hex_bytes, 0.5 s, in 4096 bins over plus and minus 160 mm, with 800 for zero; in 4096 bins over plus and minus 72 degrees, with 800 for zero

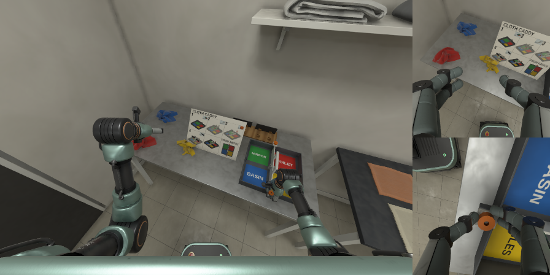R 374 823 282, 0 100 0, 7 0 100, 23, tips 0 -12 146, 12 22 144, -12 35 147. L -238 428 413, 0 72 69, 100 0 0, 59, tips 0 39 146, 12 -38 147, -12 -38 147. Base. Head 0 49. Camera 1700, 0 75 66, 100 0 0

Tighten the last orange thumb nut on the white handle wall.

7F57FF80180180480497780072C8018008478198008437F58018057FF800800800861800800800800800800800800800800800800800800
